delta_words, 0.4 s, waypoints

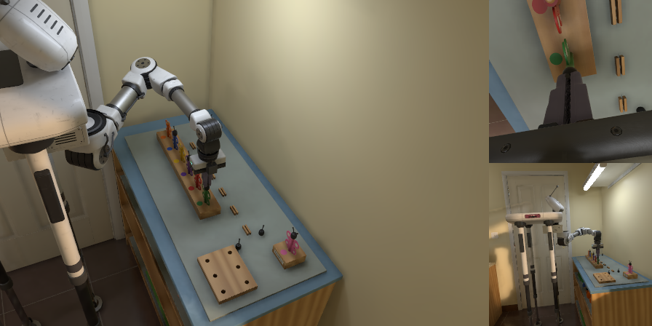R -38 976 1005, 1 100 1, 89 -1 45, 3. Base. Camera 1117, 6 66 75, 100 -9 0

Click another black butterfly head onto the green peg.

R down 1 away 1 tipaway 0 open 14 B500500500
